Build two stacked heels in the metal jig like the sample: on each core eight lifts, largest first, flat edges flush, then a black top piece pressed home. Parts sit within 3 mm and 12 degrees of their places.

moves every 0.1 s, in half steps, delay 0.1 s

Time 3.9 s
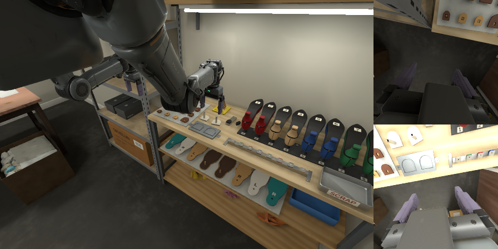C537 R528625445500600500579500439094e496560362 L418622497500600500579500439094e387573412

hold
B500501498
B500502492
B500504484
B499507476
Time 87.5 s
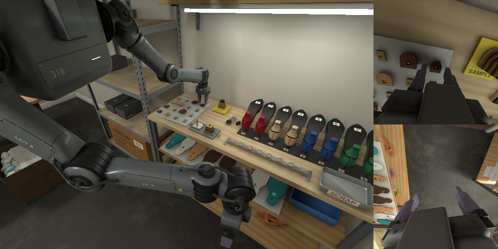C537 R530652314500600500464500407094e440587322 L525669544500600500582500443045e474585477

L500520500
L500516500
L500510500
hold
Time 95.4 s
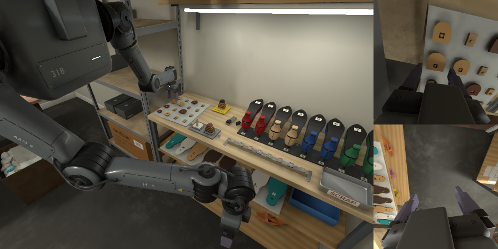C537 R530652314500600500464500407094e440587322 L468667558500600500582500443066e448596473

L500506500500498500500
hold
hold
hold
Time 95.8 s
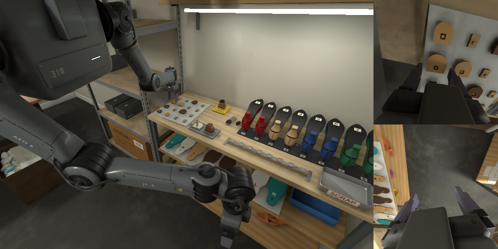C537 R530652314500600500464500407094e440587322 L468669558500600500583500444066e449596474

L500508500
L500518500
L500520500
L500518500
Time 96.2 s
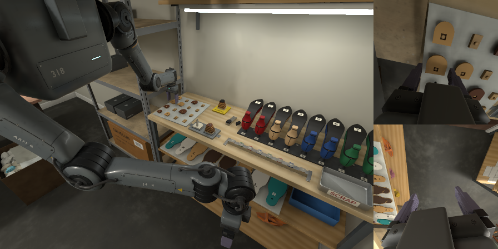C537 R530652314500600500464500407094e440587322 L468671558500600500583500444066e450596474

L500510500
L500504500
hold
hold
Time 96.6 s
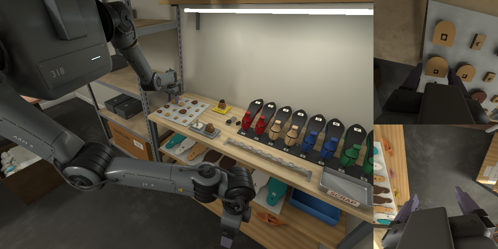C537 R530652314500600500464500407094e440587322 L468674558500600500583500444066e450595474

L500498500500500500460
L500500500500500500460
L500500500500500500460
hold
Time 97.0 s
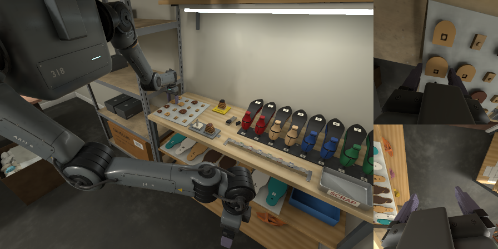C537 R530652314500600500464500407094e440587322 L468674558500600500583500444062e450595474

L500500500500500500460
L500500500500500500490
L500498500500500500490
L500488500500500500490
L501478499
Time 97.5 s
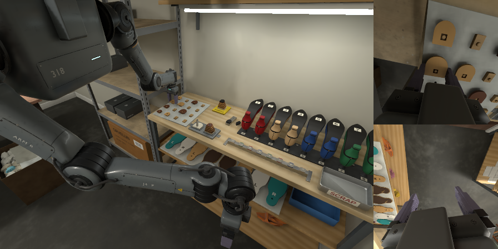C537 R530652314500600500464500407094e440587322 L468673558500600500583500444052e450595474

L505472488
L514472471
L528480448
L541486426
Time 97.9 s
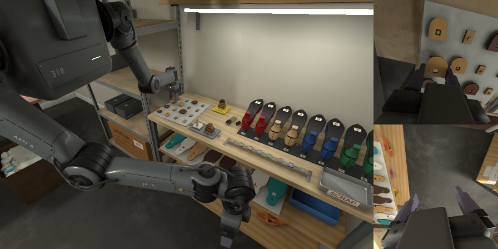C537 R530652314500600500464500407094e440587322 L470667554500600500583500444052e448597471

L546490413499502501500
L547490412
L546488413500502500500
L547488412
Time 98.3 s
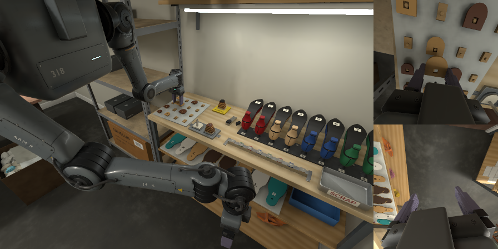C537 R530652314500600500464500407094e440587322 L481664535500600500582501443052e443602458

L547490412
L546490413499502499500
L546488413
L546488413499502501500
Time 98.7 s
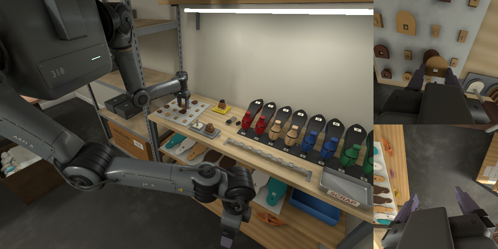C537 R530652314500600500464500407094e440587322 L491662515500600501581500442052e437603449

L547488415499502501500
L549488413499502499500
L547490412499502499500
L546492413500502500500
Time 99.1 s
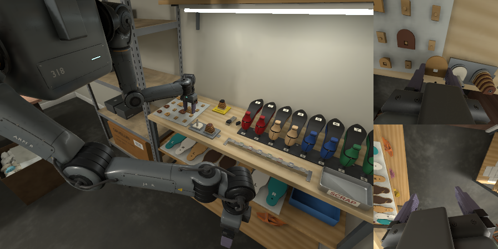C537 R530652314500600500464500407094e440587322 L502659496500600500581500441052e431604448

L541494423500502500500
L536496433e511500512
L528500451
L519504467
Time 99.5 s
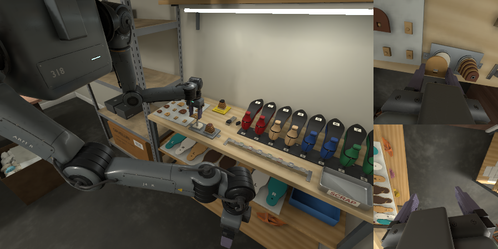C537 R530652314500600500464500407094e440587322 L510658479500600501580500440052e431603451

L509506484
L503510495
L500512500
L500512500
